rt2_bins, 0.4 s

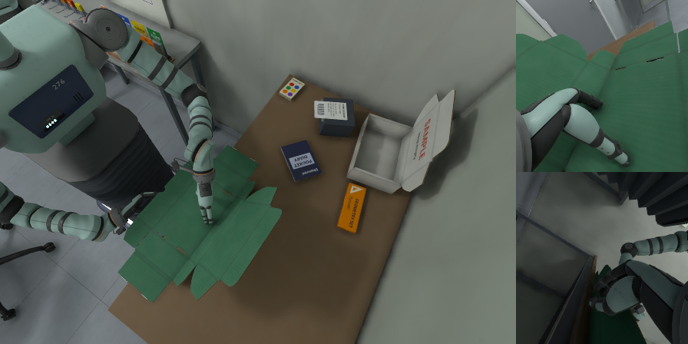R 394 -49 745, 87 45 -21, -43 89 17, 12, tips 13 27 105, 18 51 105, 3 52 105. L 540 17 793, -6 -13 -99, -73 68 -5, 81, tips 13 10 103, 18 -86 105, 4 -89 105. Base. Camera 806 -107 1574, -22 37 -90, 85 53 1

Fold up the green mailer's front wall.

0 125 128 142 125 131 128 217 128 128 128 128 128 128 128 128 128 128 128 128 128 128 128 0 128 127 128 128 128 128 128 128 129 128 128 128
